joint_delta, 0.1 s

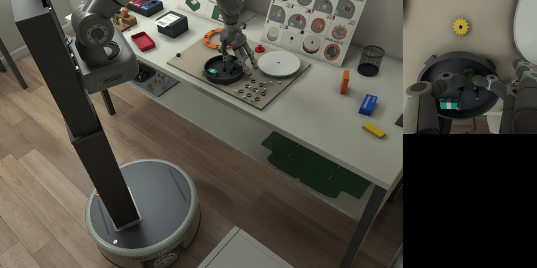R joints -1 51 6 101 -23 32 75, 607 49 880, 2 -3 -100, 41 -91 4, 10, tips 0 -19 156, 30 95 176, 0 14 158, -30 103 173. Torso joints 881. Base. Camera -29 -1152 1847, 24 65 -72, 90 -43 -9

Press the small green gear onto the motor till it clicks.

R498507498497500500501490t500516493i500500500m500475487r500505497 T499 B500500500
